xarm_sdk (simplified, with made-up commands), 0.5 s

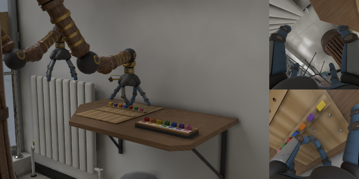R 691 -343 33, 0 0 -100, 99 -17 0, 5, tips 0 -12 179, 140 0 162, 0 13 179, -140 0 162. L 592 84 175, 0 0 -100, 0 -100 0, 195, tips 0 110 179, 110 0 179, 0 -110 179, -110 0 179. Camera -939 -1260 432, 87 47 -17, 48 -88 0
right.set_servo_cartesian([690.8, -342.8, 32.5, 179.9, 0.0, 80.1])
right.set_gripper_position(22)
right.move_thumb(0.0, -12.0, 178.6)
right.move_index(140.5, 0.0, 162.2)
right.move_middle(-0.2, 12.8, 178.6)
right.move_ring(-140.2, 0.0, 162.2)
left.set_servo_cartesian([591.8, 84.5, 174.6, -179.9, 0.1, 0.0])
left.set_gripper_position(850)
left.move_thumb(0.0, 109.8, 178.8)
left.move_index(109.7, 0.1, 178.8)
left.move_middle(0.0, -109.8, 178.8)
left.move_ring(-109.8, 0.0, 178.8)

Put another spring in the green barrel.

right.set_servo_cartesian([641.4, -402.5, 84.0, 179.9, 0.0, 80.1])
right.set_gripper_position(0)
right.move_thumb(0.0, -10.7, 178.0)
right.move_index(136.6, 0.0, 164.8)
right.move_middle(-0.3, 10.5, 177.5)
right.move_ring(-137.1, 0.0, 164.7)
left.set_servo_cartesian([591.6, 84.6, 174.8, -179.9, 0.1, 0.0])
